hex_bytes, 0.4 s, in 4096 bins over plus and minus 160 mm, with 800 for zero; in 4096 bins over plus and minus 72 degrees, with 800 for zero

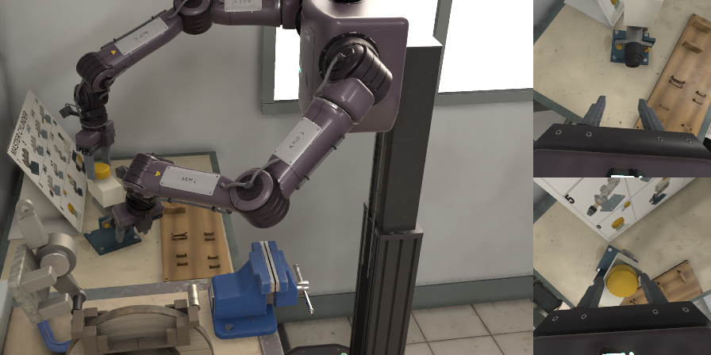R -418 882 1580, -1 100 0, 35 0 94, 63. L -303 949 1383, -27 88 39, 82 0 57, 56. Base. Camera 1880, 1 49 87, 100 -2 0

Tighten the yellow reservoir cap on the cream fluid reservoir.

7FE7FE7FF7FF8062FE6E68008008008008008007E5800800800
